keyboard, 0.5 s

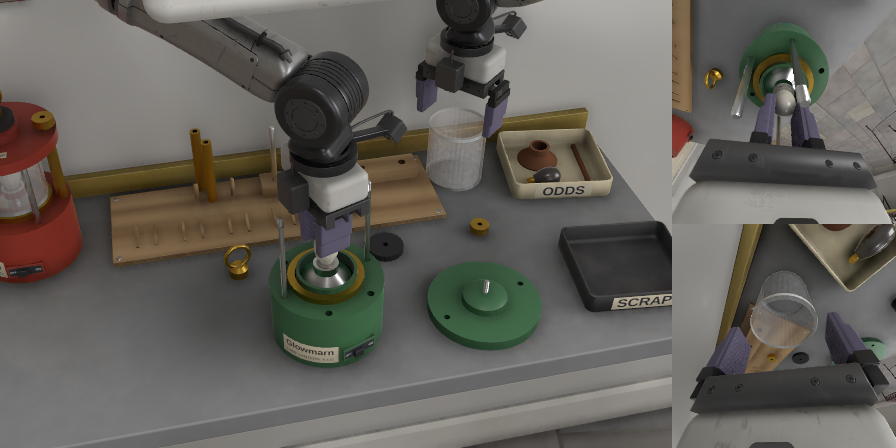R 167 683 1034, 0 100 0, 80 0 -60, 94. L -15 644 733, 0 100 0, 53 0 -85, 23. Base. Camera 786, 0 65 76, 100 0 0

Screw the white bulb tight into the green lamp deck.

L> a1 w1 e38 x5
